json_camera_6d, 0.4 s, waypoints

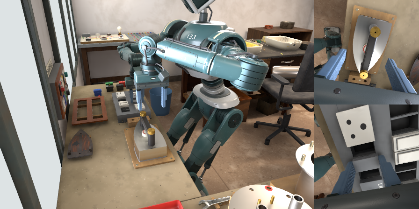R -103 -24 1192, -2 90 44, -96 11 -26, 44. L -19 1 813, 0 90 44, -96 12 -24, 75. Base. Camera 560, 0 -89 -45
{"right": {"position": [-0.103, -0.024, 1.192], "rotation": [0.278, 0.431, -0.858, -0.960, 0.109, -0.256], "gripper": 0.044}, "left": {"position": [-0.019, 0.001, 0.813], "rotation": [0.263, 0.427, -0.865, -0.965, 0.119, -0.235], "gripper": 0.075}, "base": [0.000, 0.000, 0.000]}

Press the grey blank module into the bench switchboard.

{"right": {"position": [-0.103, -0.023, 1.193], "rotation": [0.278, 0.429, -0.860, -0.961, 0.116, -0.252], "gripper": 0.055}, "left": {"position": [-0.020, 0.001, 0.813], "rotation": [0.264, 0.427, -0.865, -0.965, 0.121, -0.234], "gripper": 0.075}, "base": [0.000, 0.000, 0.000]}
